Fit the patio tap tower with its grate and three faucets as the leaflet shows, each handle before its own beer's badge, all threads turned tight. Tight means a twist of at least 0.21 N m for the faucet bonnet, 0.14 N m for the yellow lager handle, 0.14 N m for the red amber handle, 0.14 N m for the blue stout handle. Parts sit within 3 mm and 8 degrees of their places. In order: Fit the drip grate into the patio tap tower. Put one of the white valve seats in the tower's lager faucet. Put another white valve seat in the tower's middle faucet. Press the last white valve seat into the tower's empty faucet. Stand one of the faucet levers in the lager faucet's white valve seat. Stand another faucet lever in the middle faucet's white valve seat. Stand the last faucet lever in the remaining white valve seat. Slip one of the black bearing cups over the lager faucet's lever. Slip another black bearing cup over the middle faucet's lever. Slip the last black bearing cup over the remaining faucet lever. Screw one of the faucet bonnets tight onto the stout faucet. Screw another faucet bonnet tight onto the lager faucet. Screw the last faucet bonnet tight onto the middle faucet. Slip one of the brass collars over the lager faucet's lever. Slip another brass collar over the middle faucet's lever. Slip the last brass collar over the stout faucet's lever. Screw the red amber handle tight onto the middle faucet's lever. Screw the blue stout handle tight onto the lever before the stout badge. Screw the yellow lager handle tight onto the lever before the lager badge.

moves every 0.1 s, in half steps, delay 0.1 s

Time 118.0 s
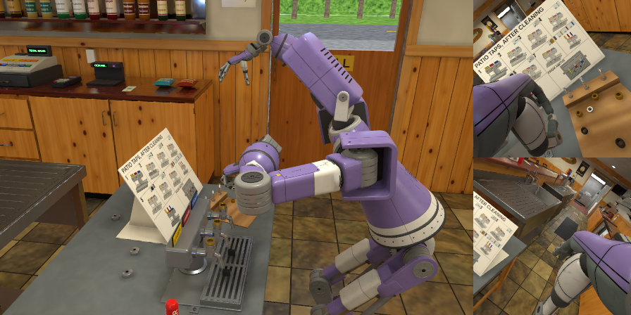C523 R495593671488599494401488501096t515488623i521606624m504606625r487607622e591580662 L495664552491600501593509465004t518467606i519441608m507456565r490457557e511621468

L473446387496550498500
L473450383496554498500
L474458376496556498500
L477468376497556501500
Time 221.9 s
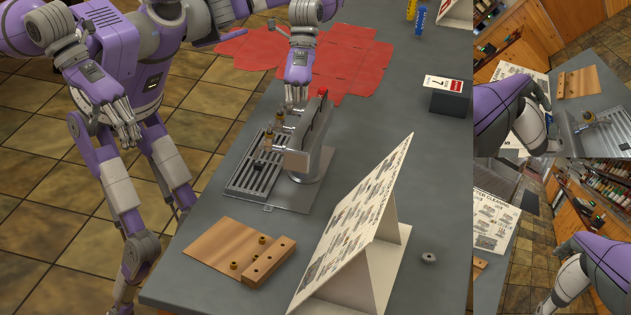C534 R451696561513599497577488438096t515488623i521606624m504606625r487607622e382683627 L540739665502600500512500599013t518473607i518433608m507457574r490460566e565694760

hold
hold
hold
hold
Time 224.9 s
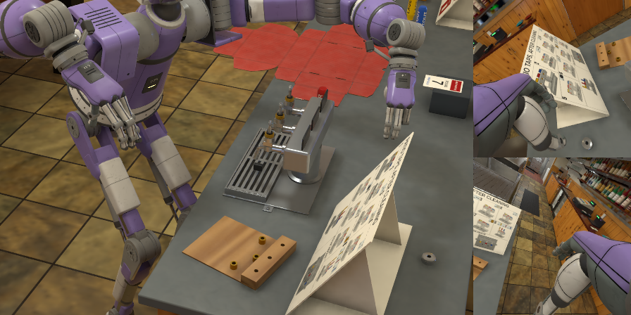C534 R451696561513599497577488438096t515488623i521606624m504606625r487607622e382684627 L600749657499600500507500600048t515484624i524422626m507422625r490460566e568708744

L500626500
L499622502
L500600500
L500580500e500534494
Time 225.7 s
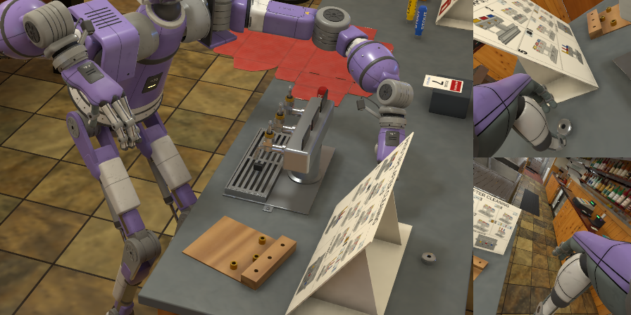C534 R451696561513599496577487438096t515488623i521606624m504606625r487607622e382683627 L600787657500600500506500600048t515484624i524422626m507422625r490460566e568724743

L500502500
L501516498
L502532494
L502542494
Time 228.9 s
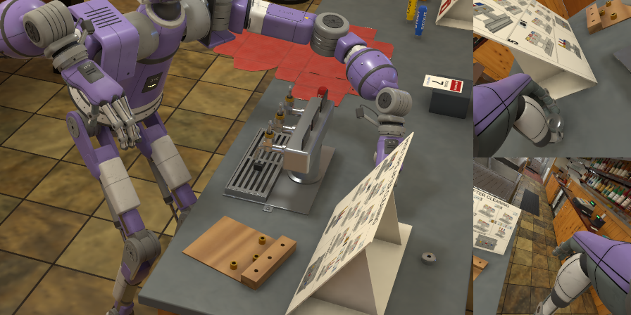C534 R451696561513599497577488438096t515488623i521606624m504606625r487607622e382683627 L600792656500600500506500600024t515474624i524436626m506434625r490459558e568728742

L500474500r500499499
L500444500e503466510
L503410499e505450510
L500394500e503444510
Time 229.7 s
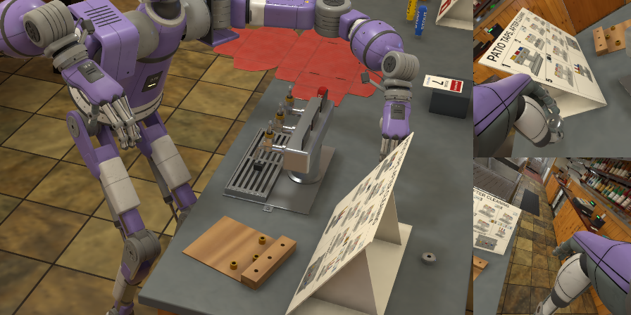C534 R451696561513599497577488438096t515488623i521606624m504606625r487607622e382683627 L600764656500600500506500600024t515474624i524437626m506434625r490458556e568714744

L487380500500492500500e494442500
L473392503502482501500e490436516
L442432507502464501500e492446546
L414472507500446500500
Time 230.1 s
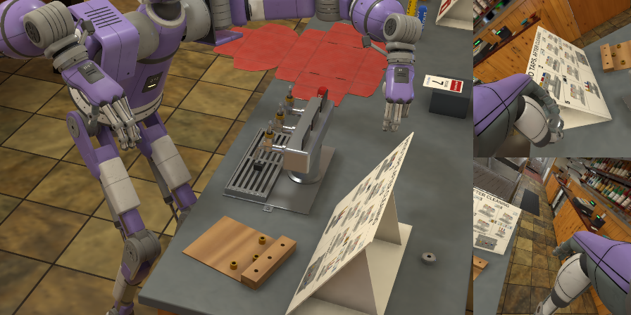C534 R451696561513599497577488438096t515488623i521606624m504606625r487607622e382684627 L597740656500600500500500600024t515474624i524437626m506434625r490458556e567703745

L395498508499436502500
L386500509499430502500
L384500509499430502500e491472501
L378500509499426502500e489470471
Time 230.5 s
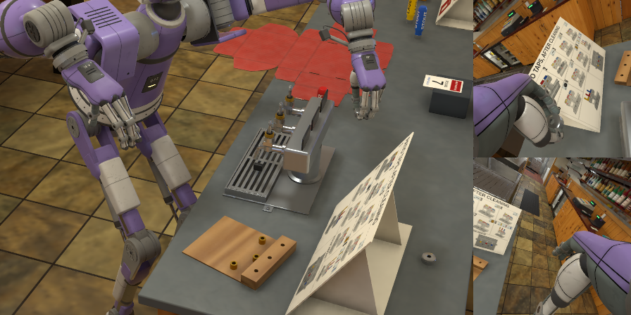C534 R451696561513599497577488438096t515488623i521606624m504606625r487607622e382683627 L578736658500600500459500591024t515474624i524437626m506434625r490458556e565694755

L378500509499424502500e488472440
L378498509499424502500e480464416
L388500508499430502500e472460409
L417500506502448501500
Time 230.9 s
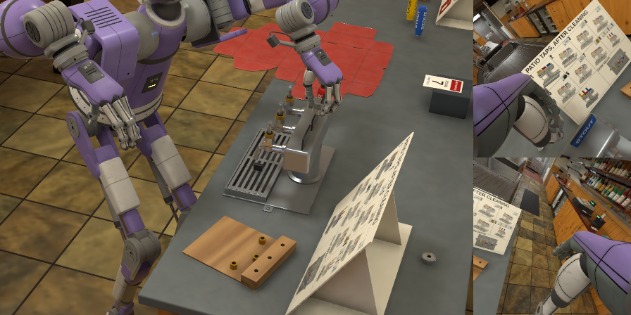C534 R451696561513599497577488438096t515488623i521606624m504606625r487607622e382683627 L553736660500600499419500558024t515474624i524437626m506434625r490458556e563688745

L445500505502464501500
L476502502
hold
L498502499
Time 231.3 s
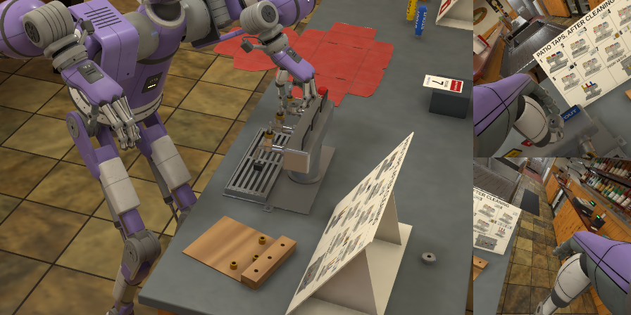C534 R451696561513599497577488438096t515488623i521606624m504606625r487607622e382683627 L541736661500600498406501535024t515474624i524437626m506434625r490458556e558683734

L498500499502500501500
hold
hold
L485506501500490500500
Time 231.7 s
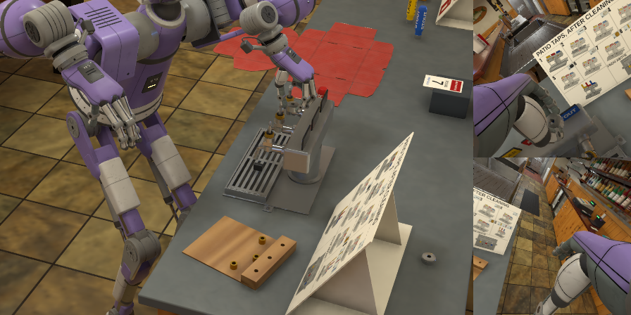C534 R451696561513599497577488438096t515488623i521606624m504606625r487607622e382684627 L541736661500600499406500535024t515474624i524437626m506434625r490458556e558683734

L469514504500482500500
L458520504500476500500
L456520503500472500500
L458518504500474500500
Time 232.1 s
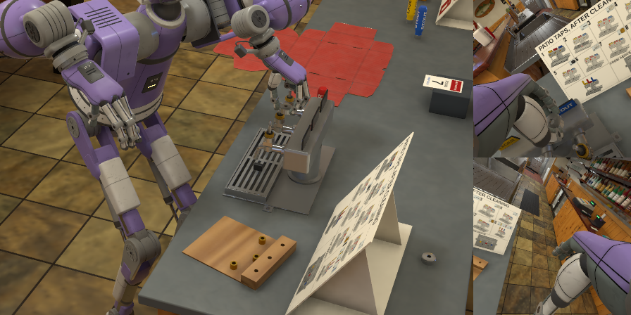C534 R451696561513599497577488438096t515488623i521606624m504606625r487607622e382684627 L536739662500600499403500525024t515474624i524437626m506434625r490458556e556682729

L467514503500478500500
L480510501
hold
hold
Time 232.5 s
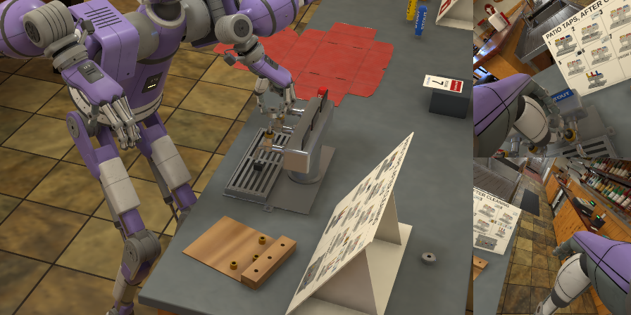C534 R451696561513599497577488438096t515488623i521606624m504606625r487607622e382683627 L529742662500600499400500510024t515474624i524437626m506434625r490458556e552681721

hold
L497516501
L497532501
L497536501e500510489
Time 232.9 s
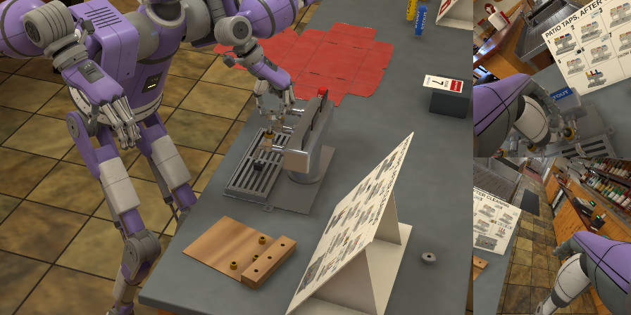C534 R451696561513599497577488438096t515488623i521606624m504606625r487607622e382683627 L529744662500600499400500510024t515474624i524437626m506434625r490458556e552682721

L499530502
L499524502
L500524500
L500528500
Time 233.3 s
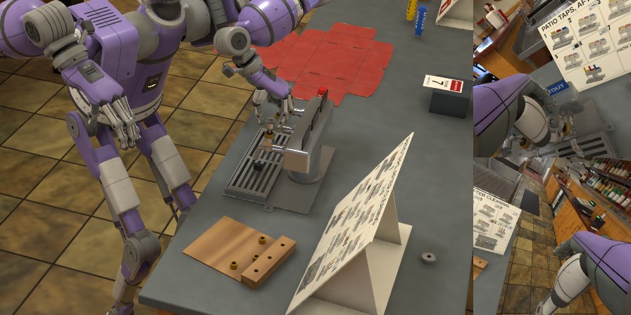C534 R451696561513599497577488438096t515488623i521606624m504606625r487607622e382683627 L529750662500600499400500510024t515474624i524437626m506434625r490458556e553684719

L500530500
L500524500
L500518500
hold
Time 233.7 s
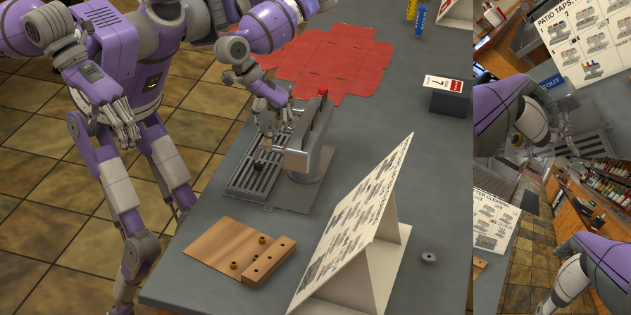C534 R451696561513599497577488438096t515488623i521606624m504606625r487607622e382683627 L528755662500600499400500510024t515474624i524437626m506434625r490458556e553687717

hold
hold
L500504500502546501500t503477493i498512496r500499499
L500504500502592501500t503474491i498513495m500511496e537506573
L499504502499616502500
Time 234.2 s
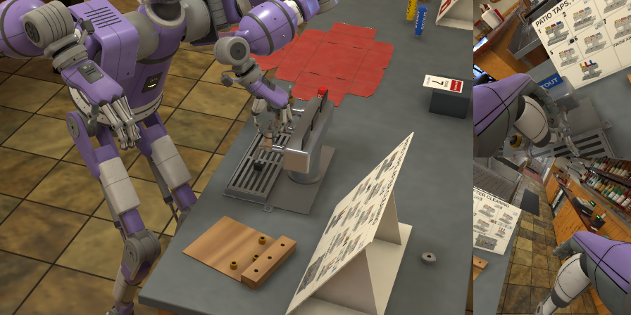C534 R451696561513599497577488438096t515488623i521606624m504606625r487607622e382683627 L528756662500600499402500520023t515474624i524437625m506435625r490458556e555688719

L497504501499618502500e546526613
L498504499500620500500
L498504499500622500500t501475492e530538605
L497504501499612502500
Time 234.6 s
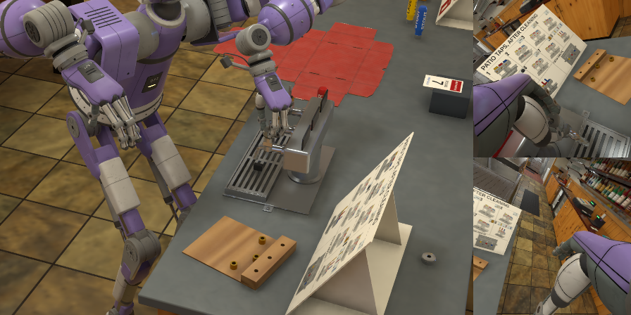C534 R451696561513599497577488438096t515488623i521606624m504606625r487607622e382683627 L528756662499600500438499579023t516474624i524437625m506435625r490457555e564692740

L497504501499600502500
L498504499497592501500
L500504500497590501500
L500504500499588502500e511550493
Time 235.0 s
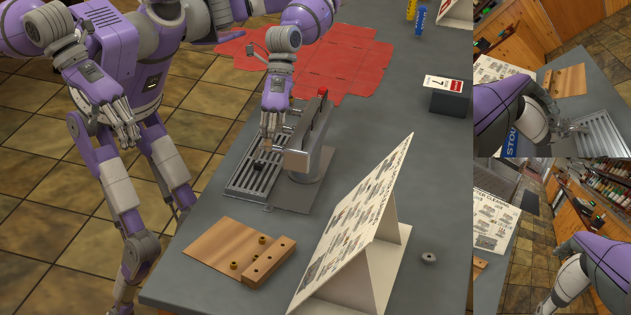C534 R451696561513599497577488438096t515488623i521606624m504606625r487607622e382683627 L527756663500600501517499598023t516474624i524438625m506435625r490457555e567699752

L500504500499596502500e514572469
L500504500499606502500
L499504502499612502500
L497504501501618503500e489528409
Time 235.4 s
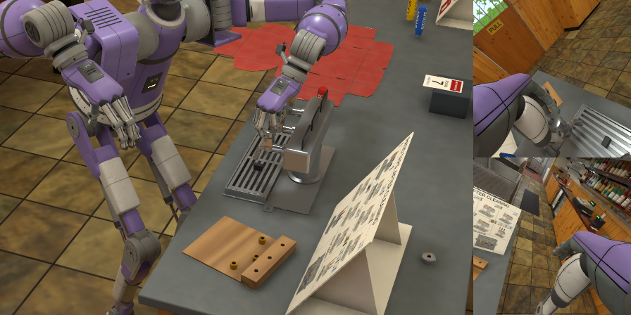C534 R451696561513599496577488438096t515488623i521606624m504606625r487607622e382684627 L528756663500600501574499567023t516474624i524438625m506435625r490457555e568710747

L498504499502620501500
L498504499502620501500e471504398
L499504502500620500500e464492400
L499504502500620500500
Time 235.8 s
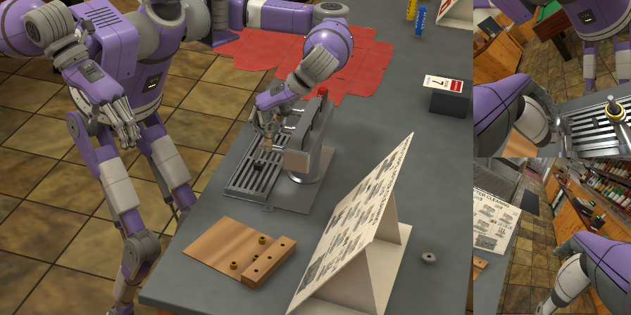C534 R451696561513599496577488438096t515488623i521606624m504606625r487607622e382683627 L528756663501600501600499491023t517474624i524438625m506435625r490457555e565714728

L500504500502622501500e454474415
Re500500500 L498504499502620501500e449442424
L498502499501620498500e445416440
L500502500501620498500t499474491e451430454
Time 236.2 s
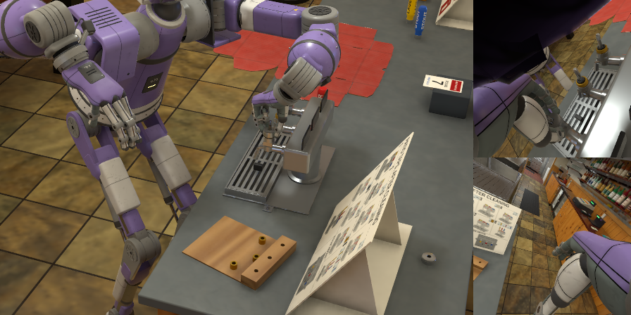C534 R451696561513599497577488438096t515488623i521606624m504606625r487607622e382683627 L528756664501600500560500420023t517474624i524438625m506436625r490457555e556707711

L500502500503610499500e463458467
L500502500502592501500
L500504500502564501500e489492490
L497502501502532501500
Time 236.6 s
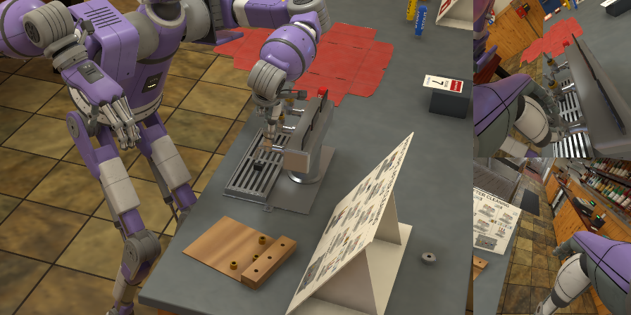C534 R451696561513599497577488438096t515488623i521606624m504606625r487607622e382683627 L529756663501600500496500400023t517474624i524438625m506436625r490457555e549698704

L497502501
hold
Lt498475492i498511497m500509497
Lt499488497i499505499m500505499
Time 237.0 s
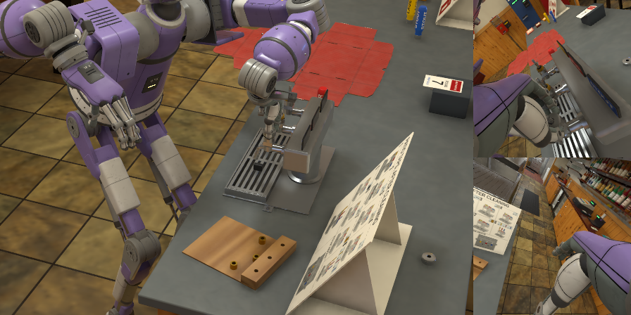C534 R451696561513599497577488438096t515488623i521606624m504606625r487607622e382683627 L529756663501600500475500403023t517474624i524438625m506435625r490457555e548697704

Lt501500500i500500499m500501500
Lt500501500i500499500m500499500
Lt500501500i500499500m500498500
Lt500501500i500498500m500497500
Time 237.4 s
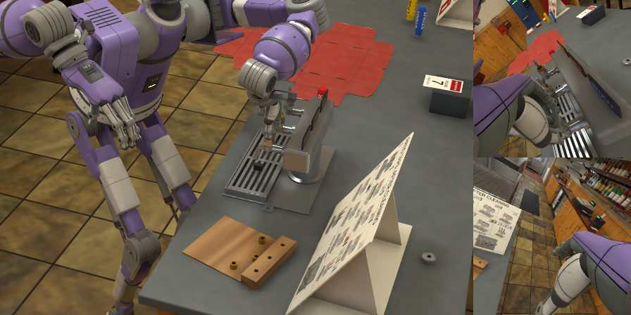C534 R451696561513599497577488438096t515488623i521606624m504606625r487607622e382683627 L529756663501600500475500403026t517477624i525436625m507435625r490457555e548697704

Lt500502500i500497500m500497500
Lt500503500i500496500m500497500
Li500498500
L500500500500472500500t499500500i500498500r500501502
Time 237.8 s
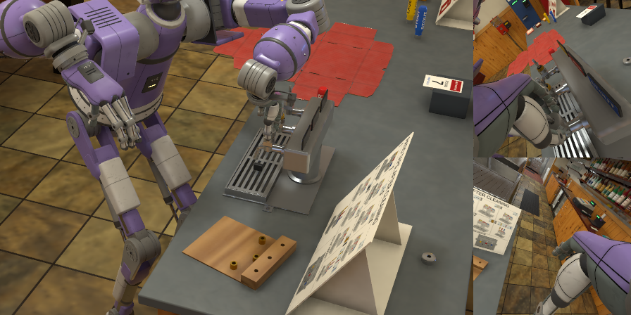C534 R451696561513599497577488438096t515488623i521606624m504606625r487607622e382683627 L529756663501600500475500403032t517479624i525433625m507431625r490457555e548697704

L500500500500426500500t499498500i499498500m500499500r500501505e509506510
L500500500500394500500t498498500r500501506
L499500502500382500500r500501505e528506534
L497500501500380500500t499499500i500499500r500501505
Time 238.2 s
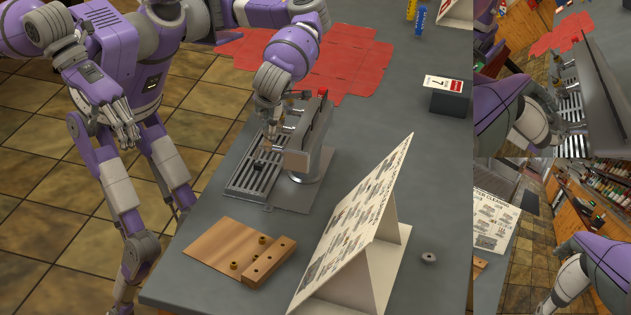C534 R451696561513599497577488438096t515488623i521606624m504606625r487607622e382684627 L528757663501600500517500402034t516478624i524430625m507430625r490458560e550699705

L497500501500380500500r500501504e540500559
L498500499500382500500
L498500499500382500500e542490590
L498498499497380501500
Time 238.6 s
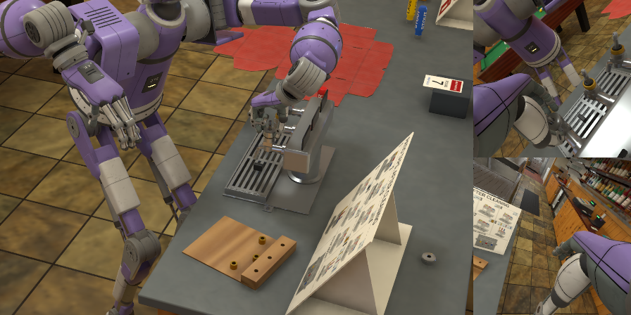C534 R451696561513599497577488438096t515488623i521606624m504606625r487607622e382683627 L528757663501600501585499447034t515478625i524429625m507429625r490459565e558699717

L498498499497380501500e532482605
L500500500497380501500t501498500
L501500498497380501500
L499498497497384501500
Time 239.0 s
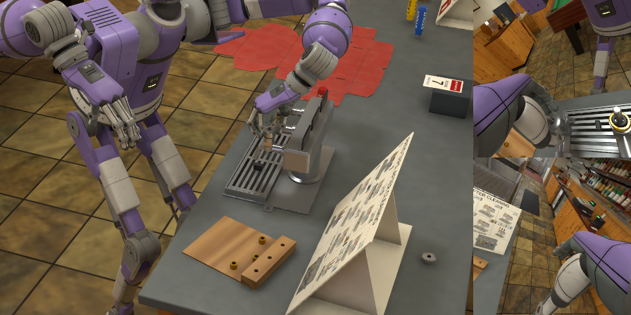C534 R451696561513599497577488438096t515488623i521606624m504606625r487607622e382683627 L528757663501600502596499527034t515478625i524429625m507429625r490459565e564696736

L499498497497392501500
L498498499498406499500e461408531
L498498499498424499500
L498498499498438499500e451416495
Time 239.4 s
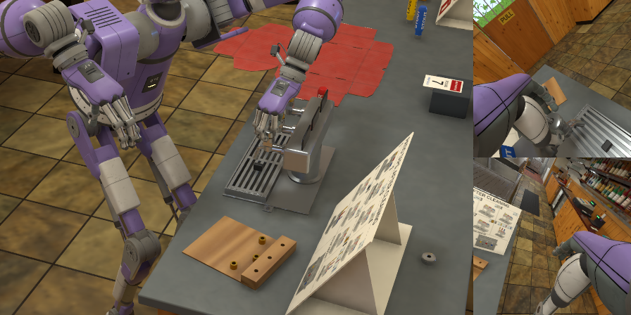C534 R451696561513599497577488438096t515488623i521606624m504606625r487607622e382683627 L528757663499600501551499586033t515478625i524429625m507429625r490459565e561684748

L500500500500448500500e475462497
L500500500500448500500t500499499e490486498
L500500500500440500500e503506497
L501500498500432500500e515524488
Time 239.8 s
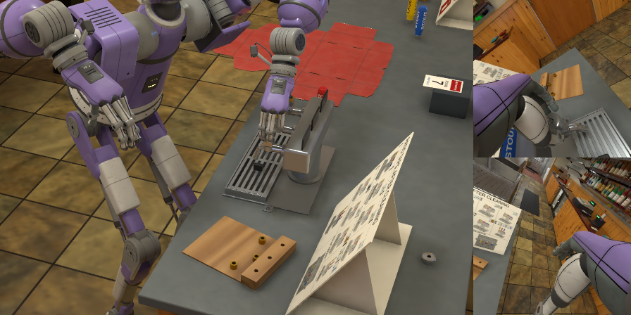C534 R451696561513599497577488438096t515488623i521606624m504606625r487607622e382683627 L528757663499600501513499599033t515477624i524429625m507429625r490459565e555673748

L503498497498424499500e523538479
L503498497498412499500e521544454
L503500499501396498500t500500501e517550425
L503500499501384498500e495534398
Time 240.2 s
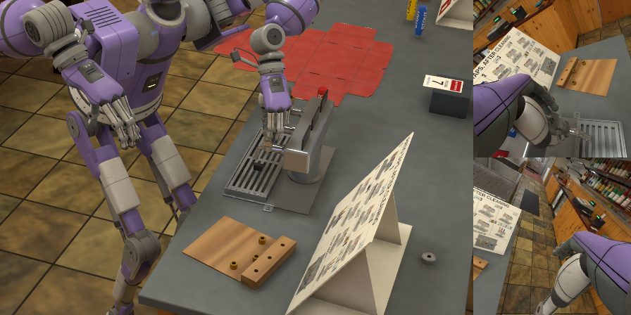C534 R451696561513599497577488438096t515488623i521606624m504606625r487607622e382683627 L528757662499600500461500592033t515477624i524429625m507429625r490459565e558679743

L500502500500382500500
L500500500500382500500t500499500e452488393
L501500503503382499500
L501502503503382499500e442488413
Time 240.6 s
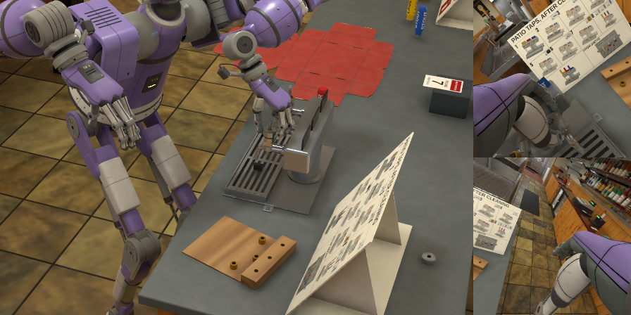C534 R451696561513599497577488438096t515488623i521606624m504606625r487607622e382683627 L529756662499600498406499535034t515478625i524429625m507429625r490459565e554683723

L499504504503380499500
L499500502503388499500e459504443
L499500504502400501500
L499502504502414501500e443462469
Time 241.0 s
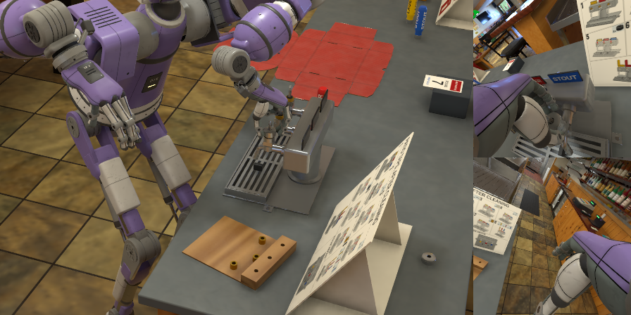C534 R451696561513599497577488438096t515488623i521606624m504606625r487607622e382683627 L529757663501600499411500455033t515478625i524429625m507429625r490459565e545683709

L499502504502418501500e400418470
L500496500501424498500e385416471
L501496498498448499500e422454480
hold
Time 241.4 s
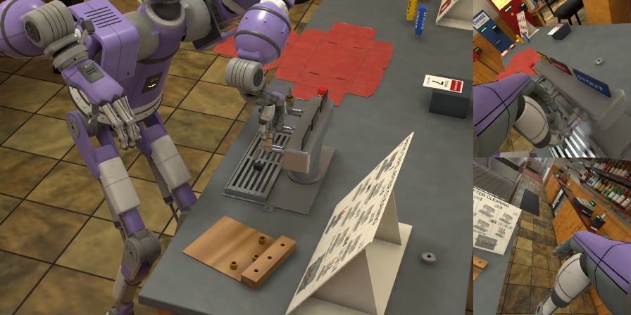C534 R451696561513599497577488438096t515488623i521606624m504606625r487607622e382683627 L528757663501600500451501413034t515478625i524429625m507429625r490459565e529672702

L502500501499496502500
Lr500500501
Lt500499500i500501500m500502500
Li500505500m500505500
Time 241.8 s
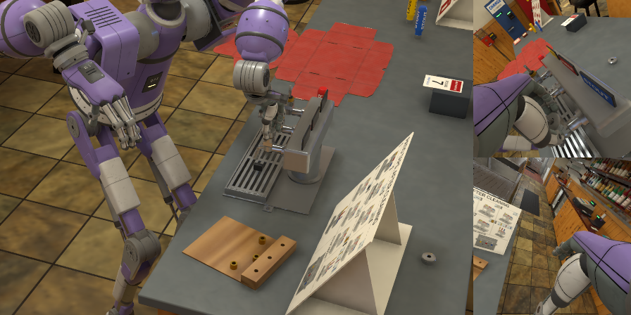C534 R451696561513599497577488438096t515488623i521606624m504606625r487607622e382683627 L529757663501600500460500408034t515478625i524429625m507429625r490459565e525669701

hold
Li500505500m500505500
Li500505500m500505500
Li500505500m499500500
